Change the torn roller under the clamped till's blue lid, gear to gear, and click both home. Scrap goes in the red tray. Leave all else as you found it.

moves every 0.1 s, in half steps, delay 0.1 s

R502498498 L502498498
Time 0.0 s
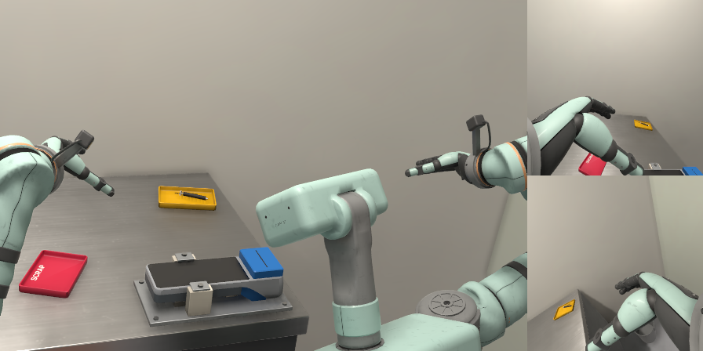C524 R580618544414542530541521589081t513490603i518589604m503590605e659640535 L452611490560554559560518422081t513510603i518411604m503411605e434656409

B499498503
B498491510
B496482519
B494474529
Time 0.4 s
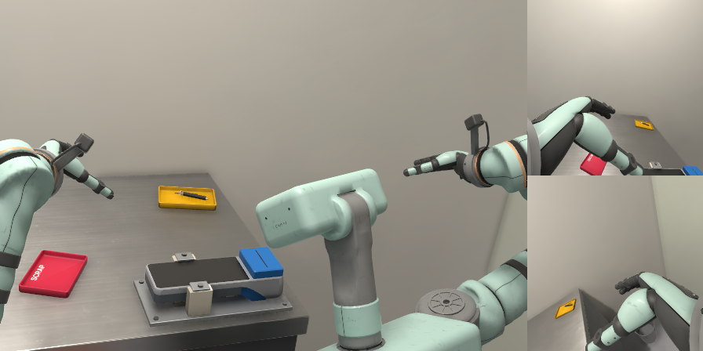C524 R580618544414542528540521589081t513490603i518589604m503590605e660640537 L452611488559554561562518424081t513510603i518411604m503411605e436656407

B492466538
B491459546
B490452553
B489446560
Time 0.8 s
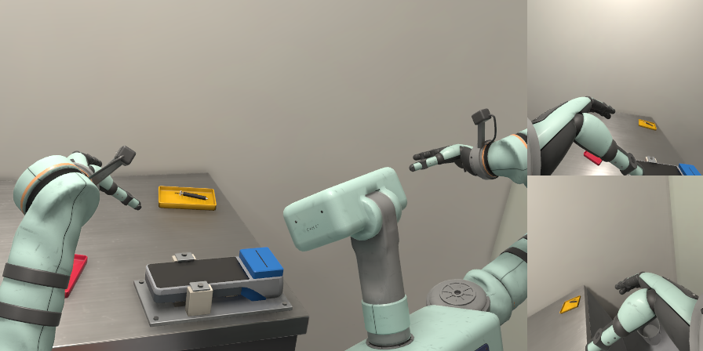C524 R582618551411542517528521594081t513490603i518589604m503590605e661641552 L463611480550554567571518432081t513510603i518411604m503411605e454656398

B489441566
B488438569
B487435572
B487434574
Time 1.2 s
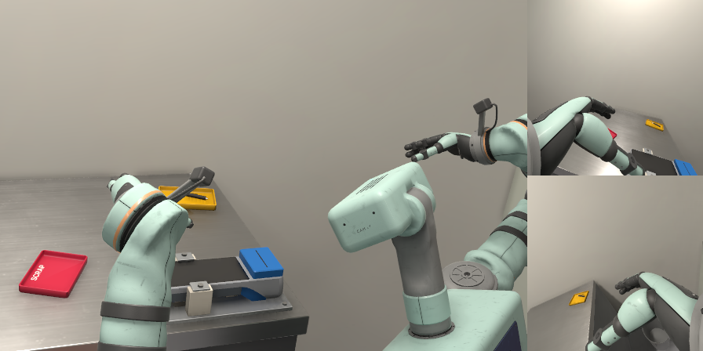C524 R582618564409542498508521597081t513490603i518589604m503590605e660641580 L480611469535554576584518448081t513510603i518411604m503411605e487656387

B488433575
B488434573
B488436571
B488439568
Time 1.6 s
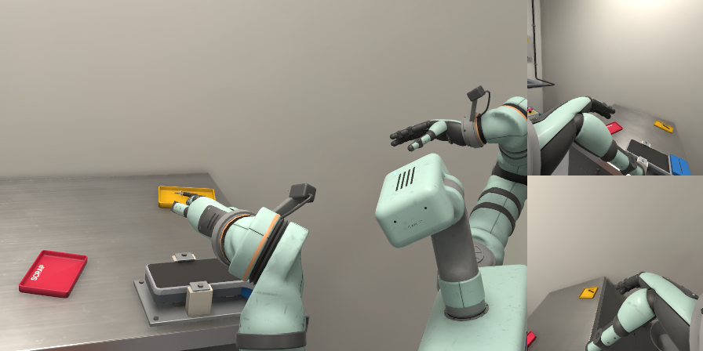C524 R580618577412542478485521597081t513490603i518589604m503590605e652640610 L502611462517554582593518469081t513510603i518411604m503411605e527656384

B489444563
B490449557
B491455550
B492462542
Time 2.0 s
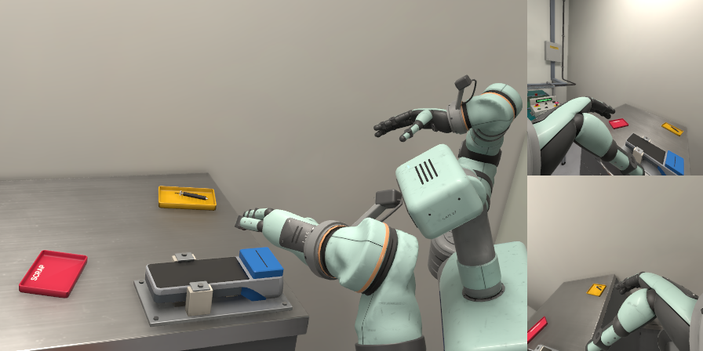C524 R575618588418542461467521592081t513490603i518589604m503590605e639640634 L521611459501554584597518487081t513510603i518411604m503411605e562656388

B493470534
B495478525
B497486515
B498495506
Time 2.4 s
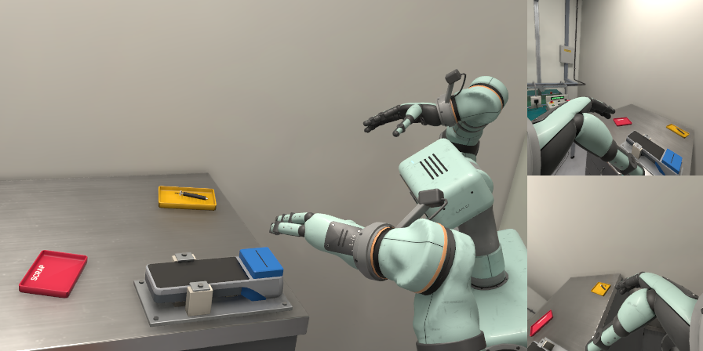C524 R572618593422542454459521589081t513490603i518589604m503590605e630640646 L531611460493554584598518496081t513510603i518411604m503411605e580656393

hold
hold
hold
hold
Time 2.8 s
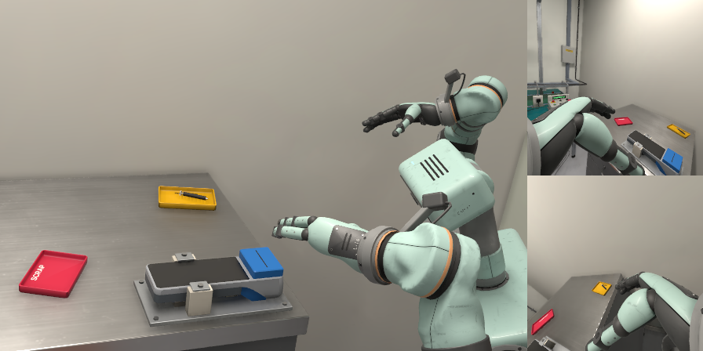C524 R572618592422542453458521588081t513490603i518589604m503590605e629640647 L531611459493554584598518497081t513510603i518411604m503411605e582656393

hold
hold
hold
R488498504502496500500
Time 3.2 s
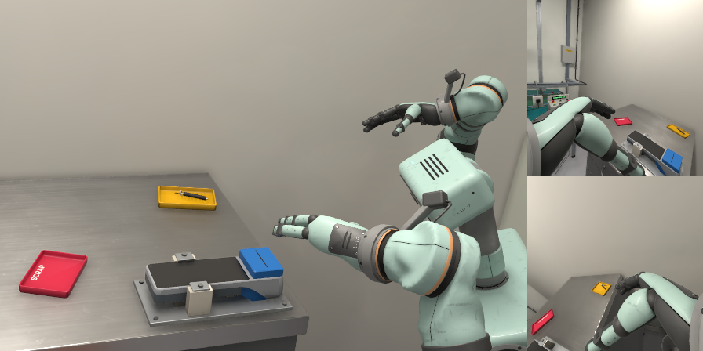C524 R572618592422542453458521588081t513490603i518589604m503590605e629640647 L531611459493554584598518497081t513510603i518411604m503411605e582656393

R470502509504490500500
R448508504506480502500
R430516493510474502500
R425522477510470502500
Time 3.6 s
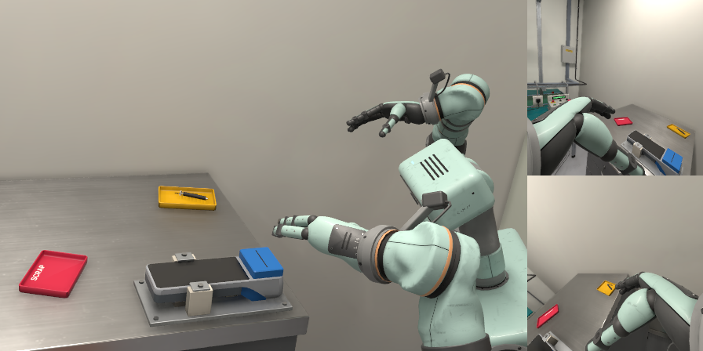C524 R563620593428544446448517584081t513490603i518589604m503590605e624644650 L531611459493554584598518497081t513510603i518411604m503411605e582656393

R427524465510466502500
R436526455512466502500
R444528448512466502500
R452528446510466502500
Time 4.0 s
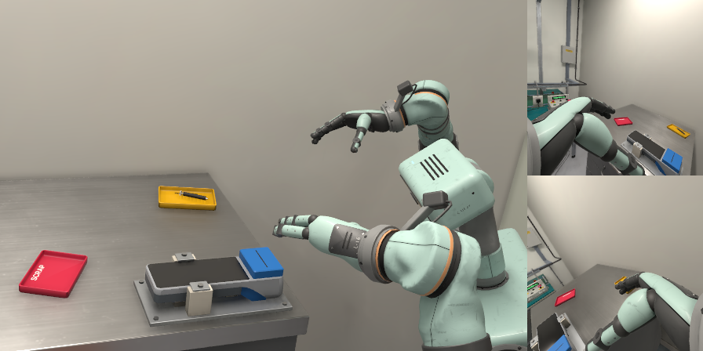C524 R548626584443549434429510569081t513490603i518589604m503590605e620644650 L531611459493554584598518497081t513510603i518411604m503411605e582656393

R460528446510466502500
R470528443512466502500
R476530443512466502500
R482530445510466502500
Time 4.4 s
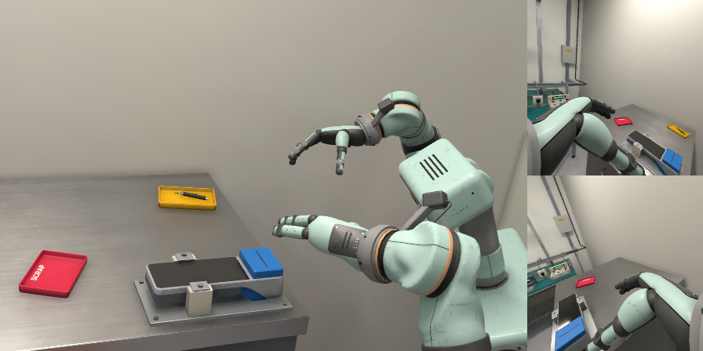C524 R540633571461556427413504549081t513490603i518589604m503590605e610643650 L531611459493554584598518497081t513510603i518411604m503411605e582656393

R484530447510464502500
R484530451510464502500
R482532451510466502500
R476532453512468502500
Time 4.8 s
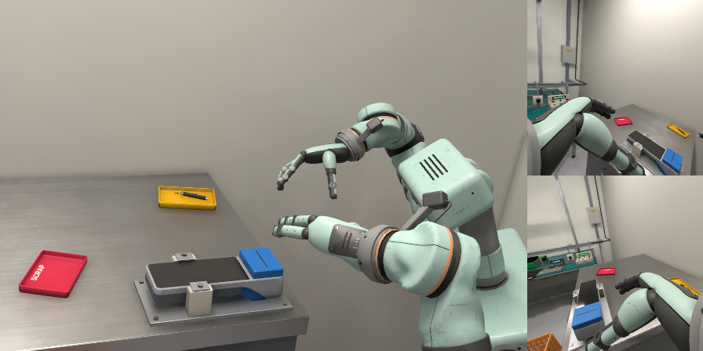C524 R536641559481562424403500524081t513490603i518589604m503590605e599643648 L531611459493554584598518497081t513510603i518411604m503411605e582656393

R470532455512466502500e437508483
R466532457510466502500
R464532457510466502500
R460534458512466500500
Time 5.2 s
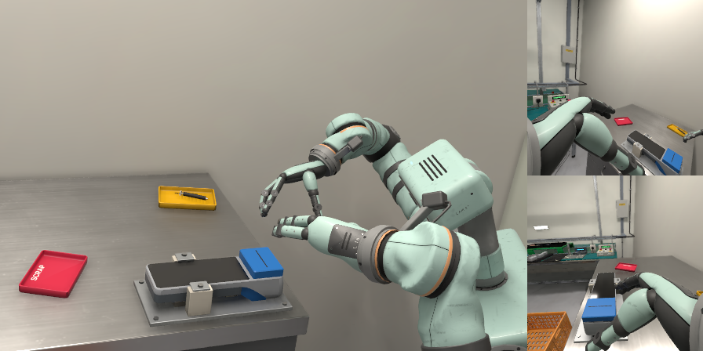C524 R529649548501569427400499498081t513490603i518589604m503590605e585645645 L531611459493554584598518497081t513510603i518411604m503411605e582656393

R460534460512468502500
R462534461510470502500
R469530465508472502500
R479524477506480502500
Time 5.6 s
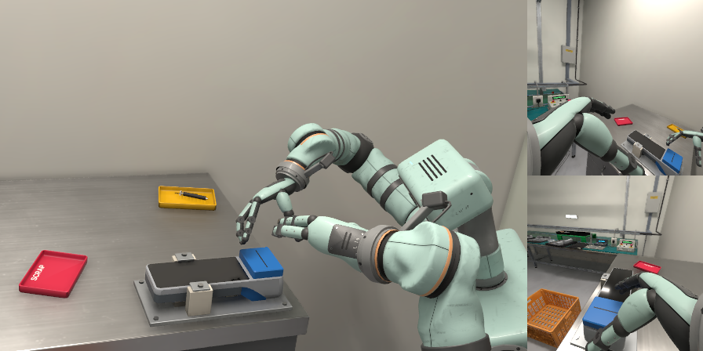C524 R521657539518575436404500473081t513490603i518589604m503590605e570649637 L531611459493554584598518497081t513510603i518411604m503411605e583656393

R487514486504488502500
R496504494502494500500
hold
hold
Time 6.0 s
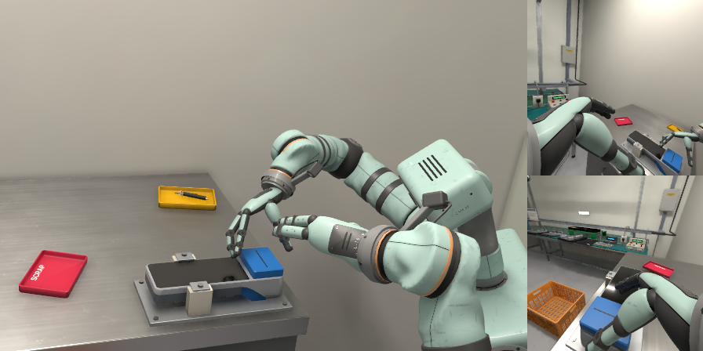C524 R518661536523577440407500464081t513490603i518589604m503590605e565651633 L531611459493554584598518497081t513510603i518411604m503411605e583656393

hold
R502498502
R504496504
hold
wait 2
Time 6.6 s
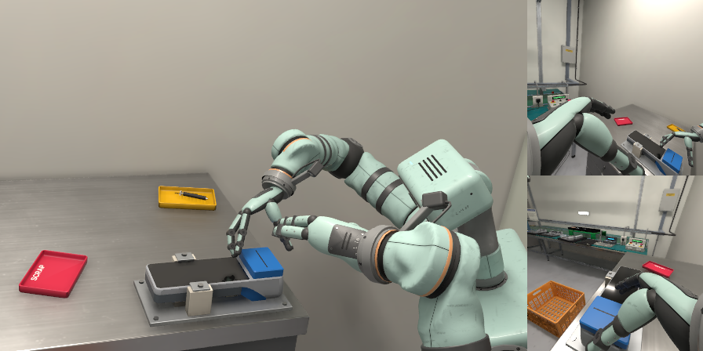C524 R519661537523577440406500465081t513490603i518589604m503590605e565651633 L531611459493554584598518497081t513510603i518411604m503411605e583656393

hold
Ri499500500m500494500
Ri498500500m500472495
Ri496500500m501453477
Ri496500500m502455463
Rm502473465
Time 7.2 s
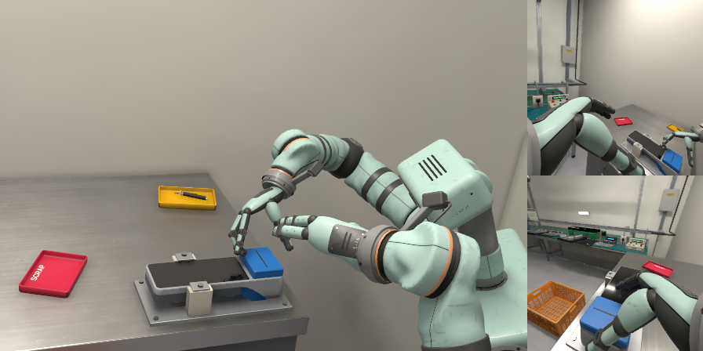C524 R519661537523577440406500465074t513490603i516589604m503563600e565651633 L531611459493554584598518497081t513510603i518411604m503411605e583656393

hold
hold
Rm500500495
hold
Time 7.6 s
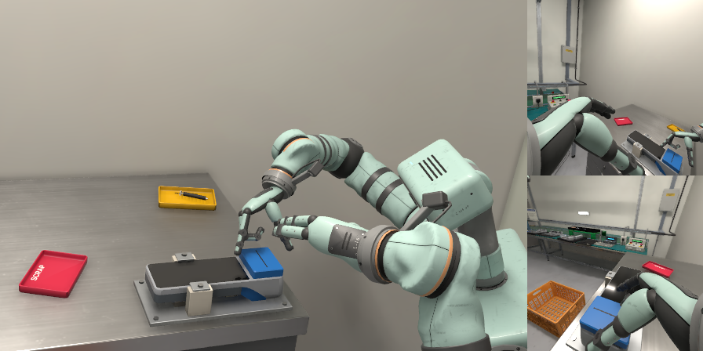C524 R519661537523577440406500465060t513490603i513588604m505536566e565651633 L531611459493554584598518497081t513510603i518411604m503411605e583656393

R502508500
R500518500
R500520502500500502500
R502518502
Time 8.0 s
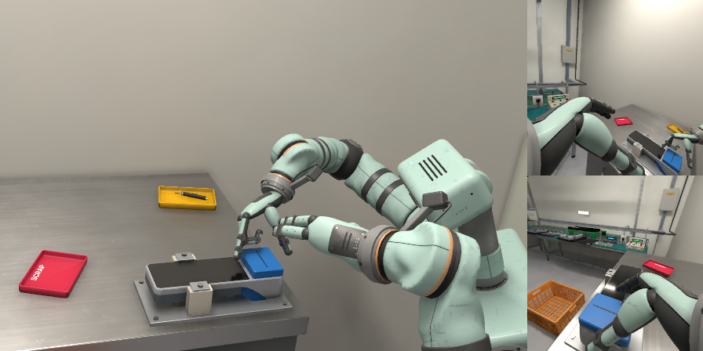C524 R518663537523577440406500465060t513489603i513588604m505537563e565652634 L531611459493554584598518497081t513510603i518411604m503411605e583656393

R502510502
hold
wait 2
Rt500505501i500494501
Rt500511501i500489501
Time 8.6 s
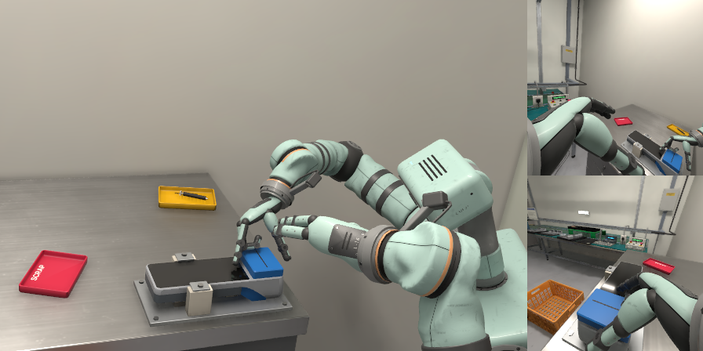C524 R518666537522577440406500465060t513489603i513588604m505537563e565654634 L531611459493554584598518497081t513510603i518411604m503411605e583656393

Rt500512501i500488501
Rt500513500i500492499
Rt500512500i500492499
Rt500512500i500490500
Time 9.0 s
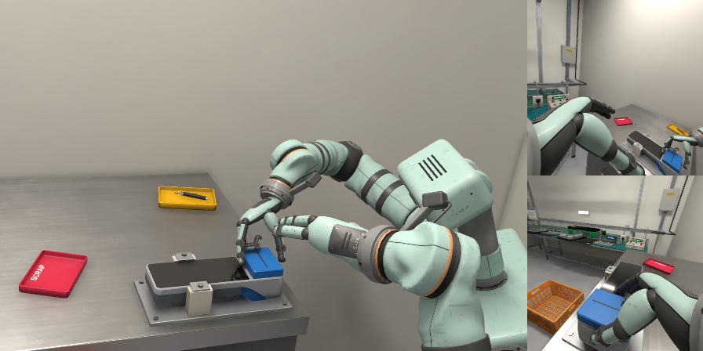C524 R518666537522577440406500465042t513502605i513575606m505537563e565654634 L531611459493554584598518497081t513510603i518411604m503411605e583656393

Rt500504500i500497500
Rt500513499i500488499m500500498
Rt501523497i501477497m500500497
Rt502528495i502473495
Rt502529494i503471494m500500497
Rm500500497
R502494500
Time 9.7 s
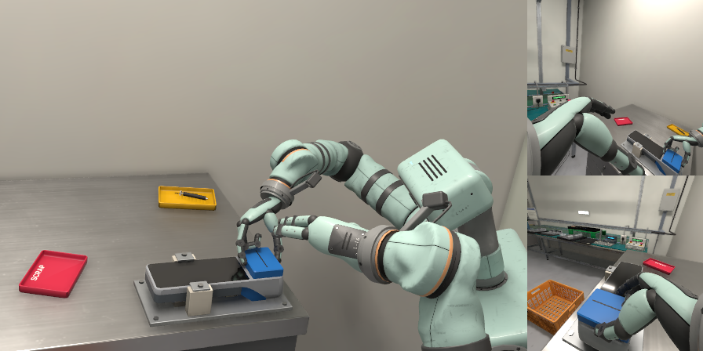C524 R518666537522577440406500465033t513509605i513571605m505537559e565654634 L531611459493554584598518497081t513510603i518411604m503411605e583656393

R502490500m500500497
R502486500
R504482502
R504480502m500500498
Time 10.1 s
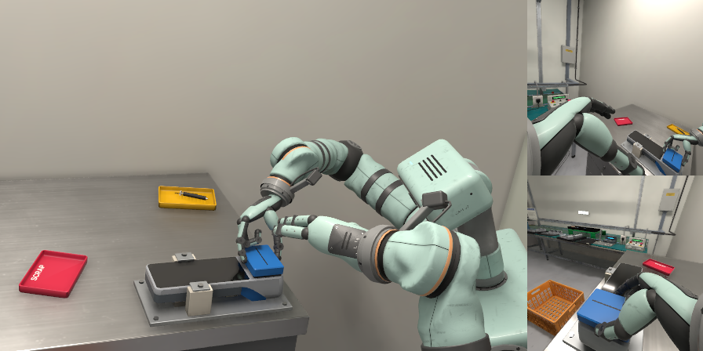C524 R518664537522577440406500465033t512509605i513571605m505537556e565653634 L531611459493554584598518497081t513510603i518411604m503411605e583656393

R502478502
R494478508500502500500
R483476519500506500500m500501498
R467474535500512500500
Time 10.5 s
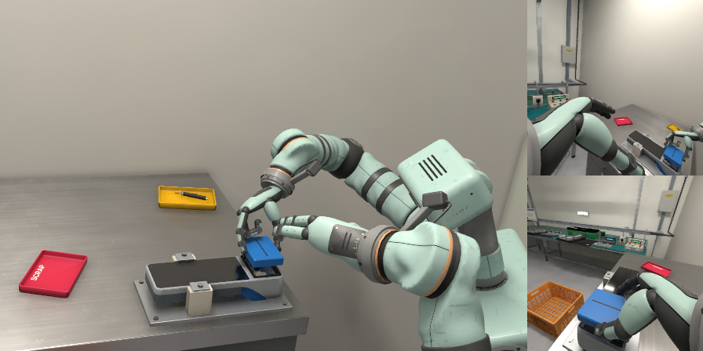C524 R517660538522577440406500466033t512509605i513571605m505537554e565652633 L531611459493554584598518497081t513510603i518411604m503411605e583656393

R450476552500518500500
R440490562500522500500
R437506567500522502500
R438528563500522502500
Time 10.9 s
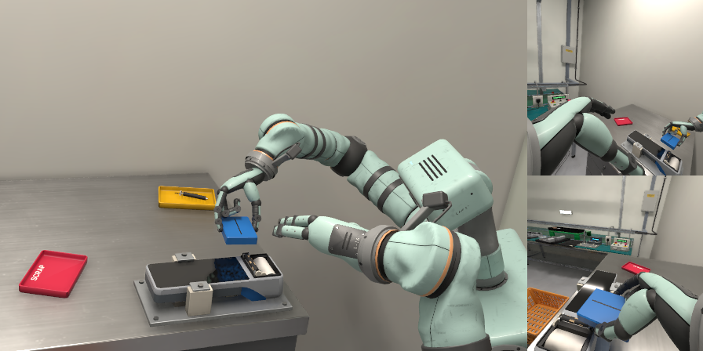C524 R505657549513577437402500479033t512509605i513571605m505538553e567651635 L531611459493554584598518497081t513510603i518411604m503411605e583656393

R446548556500522500500
R460564546500522500500
R473568531500520502500e508520512
R485560519500516502500
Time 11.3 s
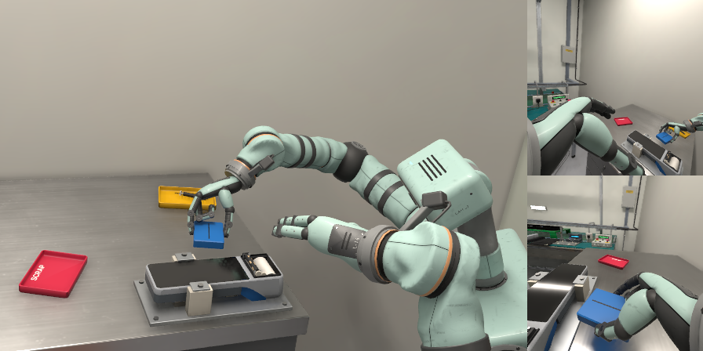C524 R493669560503577436400500495033t512509605i513571605m505538553e569655638 L531611459493554584598518497081t513510603i518411604m503411605e583656393

R492544510500510500500
R496530506500508500500
R500520504500506500500
R502510502
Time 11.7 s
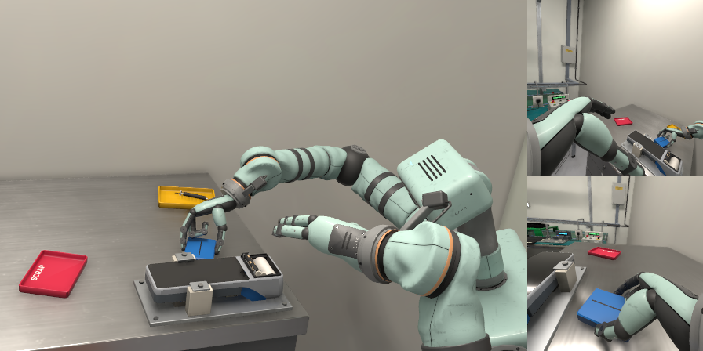C524 R490679563497576436400500503033t512509605i513571605m505538553e570658639 L531611459493554584598518497081t513510603i518411604m503411605e583656393

R502502500
hold
Rt503528494
hold
hold
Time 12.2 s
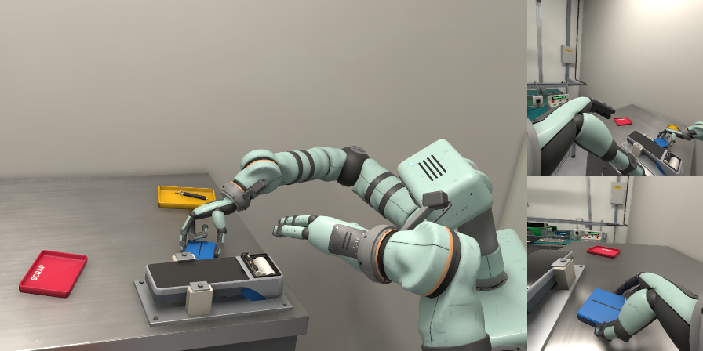C524 R490680563497577436400500504033t512509605i513571605m505538553e570658640 L531611459493554584598518497081t513510603i518411604m503411605e583656393

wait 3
R502498500t502527495i501475496
Rt501515499i500486500m500499501
Rt501502502i500500502m500499504
Rt500488501i500513500m500499507
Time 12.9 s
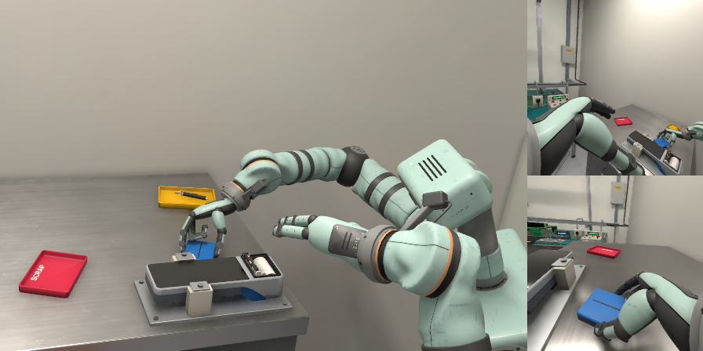C524 R490680563497577436400500504034t513509605i512572605m505538553e570658640 L531611459493554584598518497081t513510603i518411604m503411605e583656393

R502498500t500483499i501516498m500501506
Rt499484498i500514497m500500505
Rt499489497m500500504
Rm500499503
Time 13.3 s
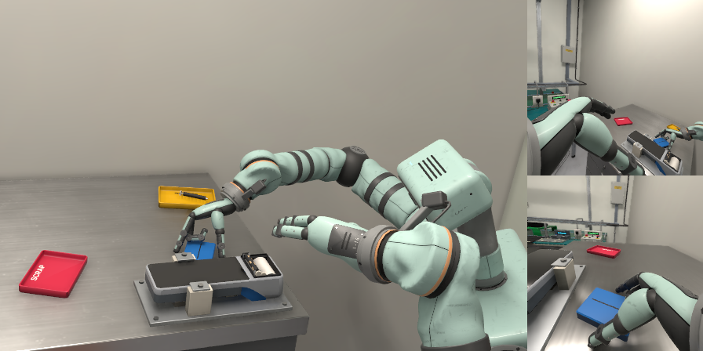C524 R490680563497577436400500504055t513495605i513587605m505538560e570658639 L531611459493554584598518497081t513510603i518411604m503411605e583656393

Rt500497499
R506490498502500500500t500508500i500494501
R510478492506498502500t500512497i500489498
R515458481514492503500t500515491i500489496
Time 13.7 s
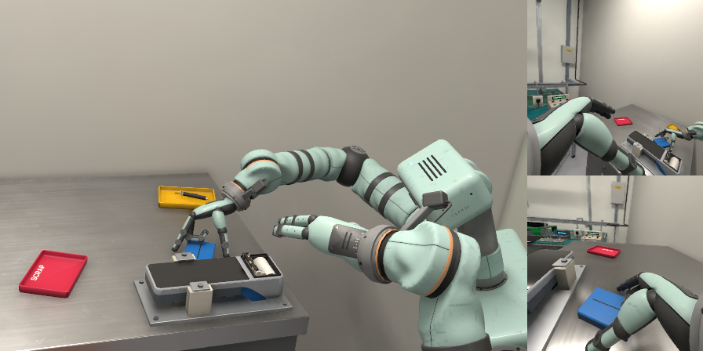C524 R491679562497577436400500504059t513491603i513588604m505537562e570658639 L531611459493554584598518497081t513510603i518411604m503411605e583656393

R525436471522488503500t500514487i500489488
R531418463526486503500t500511489i500489488
R536412456528484505500t501511494i501490491
R540414450530482505500t501510498i501490497
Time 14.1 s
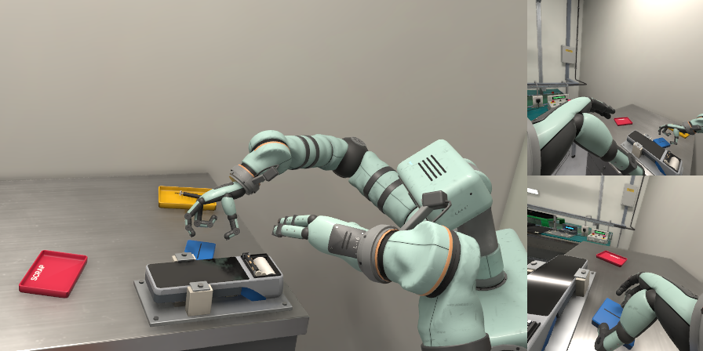C524 R495667557500586448400497496032t513509593i513571595m505537562e567650635 L531611459493554584598518497081t513510603i518411604m503411605e583656393

R544416446532482505500t501512499i501490499
R550436440530482505500t500507500i500495500
R555468432530482505500t500501499i500497499m500500499
R552510440530484505500t499494500i500498500m500501500
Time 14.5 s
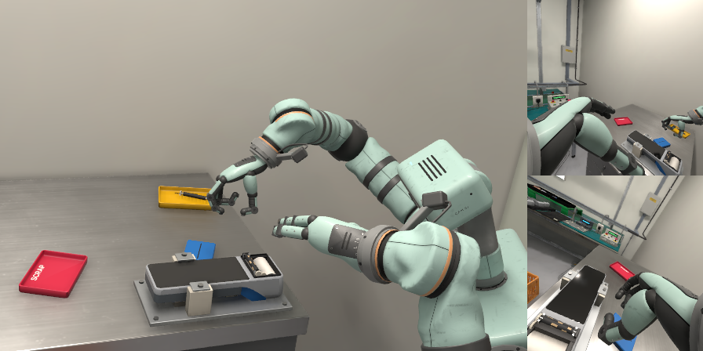C524 R505651545502595470402496481015t514521591i514560592m505537562e563636624 L531611459493554584598518497081t513510603i518411604m503411605e583656393

R536552458528484505500t501499500i501495500m500500501
R521566475524486503500t501502500m500500501
R512556488518490501500
R508540496512492502500t500504500
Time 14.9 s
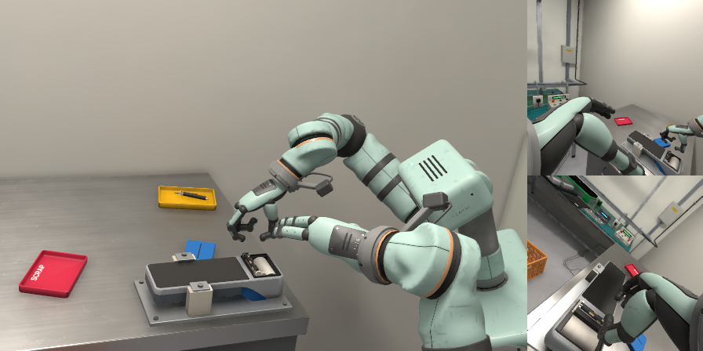C524 R513659536500600492405498469015t514519591i515556591m505537563e559632616 L531611459493554584598518497081t513510603i518411604m503411605e583656393

R506528498508494502500t500501499i500498499m500500499
R504520500506496500500t500507498i501493497m500500497
R504516500t500502500i499500500m500500499
R502512502t500503499i500497499
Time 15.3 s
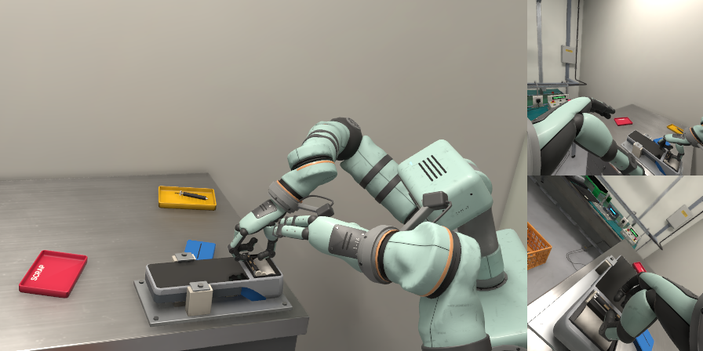C524 R514667535500600500406500465009t514523590i515553591m505537562e558633614 L531611459493554584598518497081t513510603i518411604m503411605e583656393

R502504502t500499501i499503502m500500502
Rm500500501
hold
hold
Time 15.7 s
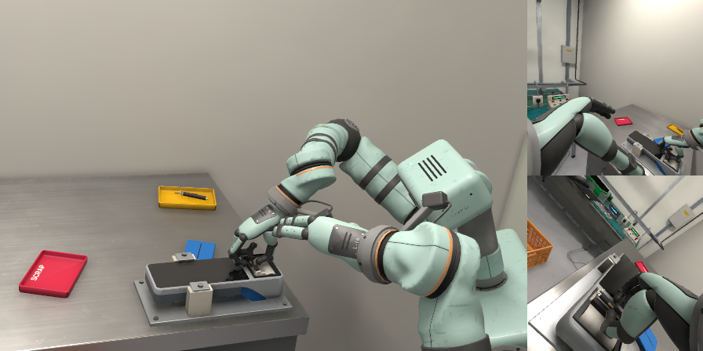C524 R514669535500600500407500464008t514525590i515554592m505537562e557634615 L531611459493554584598518497081t513510603i518411604m503411605e583656393

Rt500505500i500495500
hold
hold
Ri500495500
Ri500495500
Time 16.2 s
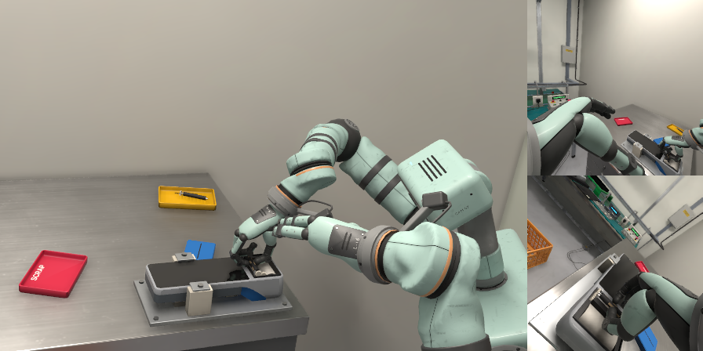C524 R514669535500600500407500464002t514529590i515550592m505537562e557634615 L531611459493554584598518497081t513510603i518411604m503411605e583656393

Rt500496500i501495500
Rt501501499i501497498
Rt501509495i502490493m500500498
Rt502518490i503485488m500500497
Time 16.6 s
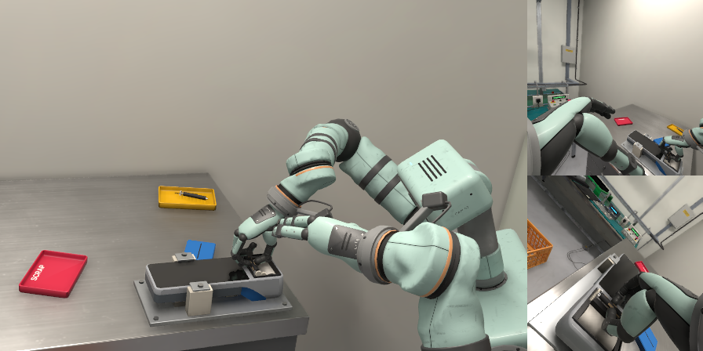C524 R514669535500600500407500464001t515528590i516546592m505537562e557634614 L531611459493554584598518497081t513510603i518411604m503411605e583656393

Rt502518489i503483487
R504496502500500502500t502519488i502482486m500500497
Rm500500497
R502494504
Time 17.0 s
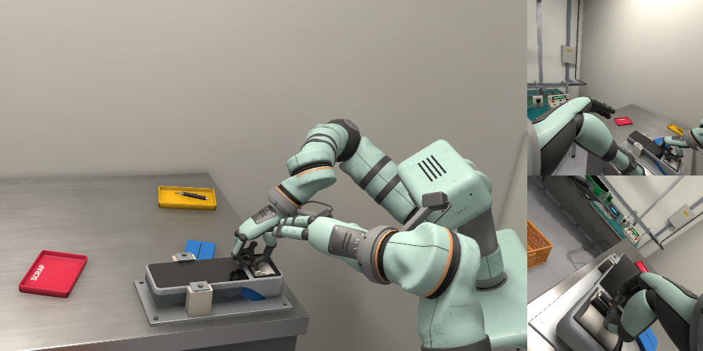C524 R514669534500600500406500465000t514530590i516546592m505537559e557634615 L531611459493554584598518497081t513510603i518411604m503411605e583656393

R502490504m500500497
R502484504
R502484502
R502478502m500500498
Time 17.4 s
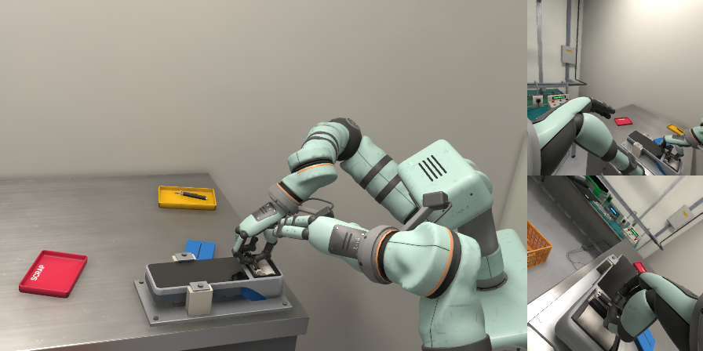C524 R514667535500600500406500465000t514530590i516546592m505537555e557634614 L531611459493554584598518497081t513510603i518411604m503411605e583656393

R502466502
R502460502
R502464500m500501499
R502474500
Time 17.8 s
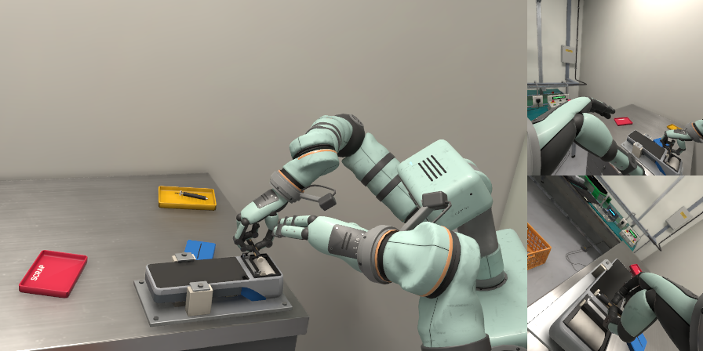C524 R514661535500600500407500464000t514531590i516546592m505537554e559631614 L531611459493554584598518497081t513510603i518411604m503411605e583656393

R502486502
hold
hold
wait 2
B502503499
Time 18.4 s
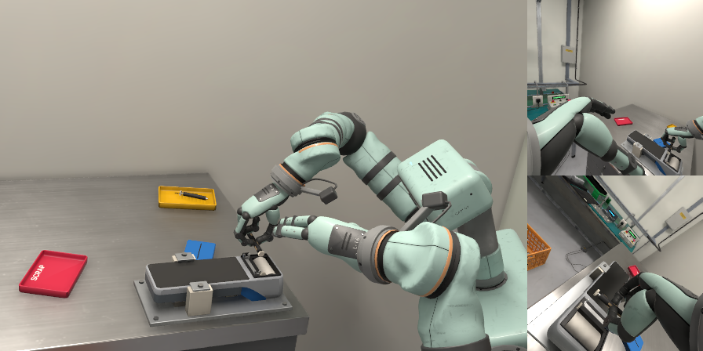C524 R514659535500600500407500464000t514531590i516546592m505538553e559630613 L531611459493554584598518497081t513510603i518411604m503411605e583656393

B507510496
B515520491
B522531486
B528539483
